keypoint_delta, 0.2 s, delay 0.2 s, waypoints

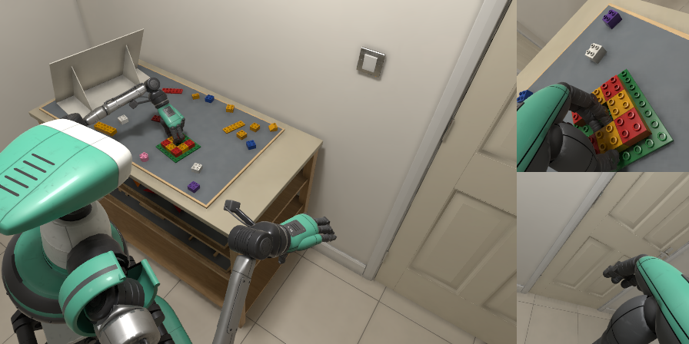R 113 741 480, 22 96 16, 78 -27 56, 96, tips 15 -12 123, 21 106 124, 4 106 125, -13 107 122, -28 104 102. L -320 1035 1155, 1 100 -1, -73 1 69, 26, tips 15 -25 124, 24 -66 125, 6 -67 125, -10 -43 56, -22 -42 51. Base. Camera 1071, 1 73 69, 100 -2 0

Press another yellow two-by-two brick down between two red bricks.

R500499502500501500500501500 L501502499501499499495500505t500501500r500500500l500500500 B500500500
